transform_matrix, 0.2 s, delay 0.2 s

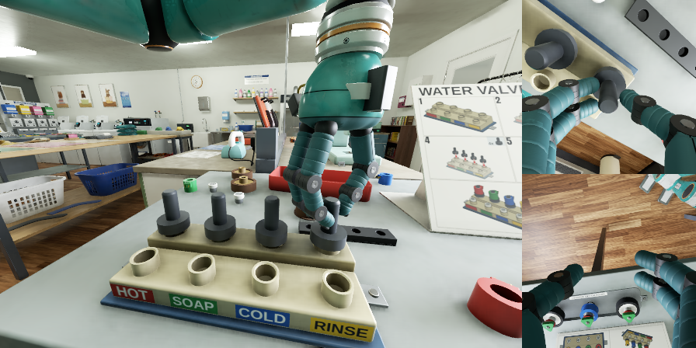R 361 -292 242, 1 0 -100, -52 86 0, 49, tips 0 -34 146, 12 33 147, -12 33 147. L 355 146 95, -1 -1 -100, 94 -33 0, 19, tips 0 19 145, 12 -17 147, -12 -17 146. Base. Camera 172 68 187, 66 70 -28, 73 -68 0
right matrix: -0.856 -0.517 0.009 0.361 -0.517 0.856 0.001 -0.292 -0.009 -0.004 -1.000 0.242; gripper: 0.049; thumb: 0.000 -0.034 0.146; index: 0.012 0.033 0.147; middle: -0.012 0.033 0.147
left matrix: 0.329 0.944 -0.006 0.355 0.944 -0.329 -0.011 0.146 -0.012 -0.002 -1.000 0.095; gripper: 0.019; thumb: 0.000 0.019 0.145; index: 0.012 -0.017 0.147; middle: -0.012 -0.017 0.146
base: 0.000 0.000 0.000

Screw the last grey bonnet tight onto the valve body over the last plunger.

right matrix: -0.856 -0.518 0.009 0.361 -0.518 0.856 0.001 -0.292 -0.009 -0.004 -1.000 0.242; gripper: 0.050; thumb: 0.000 -0.035 0.146
left matrix: -0.503 0.864 -0.008 0.356 0.864 0.503 -0.014 0.147 -0.008 -0.015 -1.000 0.095
